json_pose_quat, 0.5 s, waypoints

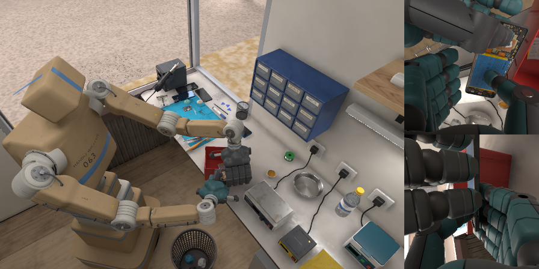R 664 103 141, 9 92 -39, 7 -39 -92, 0, tips 0 -10 177, 43 14 184, 14 14 184, -14 14 184, -43 14 184. L 742 97 180, 16 -24 -96, -30 91 -28, 42, tips 0 35 181, 43 -32 183, 14 -32 183, -14 -32 183, -43 -32 183. Camera 715 -584 1213, -13 66 -74, 98 19 -1
{"right": {"position": [0.664, 0.103, 0.141], "rotation": [0.550, -0.833, -0.005, -0.057], "gripper": 0.000, "thumb": [0.000, -0.010, 0.177], "index": [0.043, 0.014, 0.184], "middle": [0.014, 0.014, 0.184], "ring": [-0.014, 0.014, 0.184], "little": [-0.043, 0.014, 0.184]}, "left": {"position": [0.742, 0.097, 0.180], "rotation": [0.058, -0.162, 0.976, -0.134], "gripper": 0.042, "thumb": [0.000, 0.035, 0.181], "index": [0.043, -0.032, 0.183], "middle": [0.014, -0.032, 0.183], "ring": [-0.014, -0.032, 0.183], "little": [-0.043, -0.032, 0.183]}}

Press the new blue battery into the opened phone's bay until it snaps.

{"right": {"position": [0.663, 0.103, 0.142], "rotation": [0.550, -0.833, -0.009, -0.060], "thumb": [0.000, 0.006, 0.169], "index": [0.043, 0.001, 0.179], "middle": [0.014, 0.001, 0.179], "ring": [-0.014, 0.001, 0.179], "little": [-0.043, 0.002, 0.179]}, "left": {"position": [0.734, 0.104, 0.221], "rotation": [0.059, -0.166, 0.975, -0.138], "thumb": [0.000, 0.035, 0.180], "index": [0.043, -0.032, 0.184], "middle": [0.014, -0.032, 0.184], "ring": [-0.014, -0.032, 0.184], "little": [-0.043, -0.033, 0.184]}}
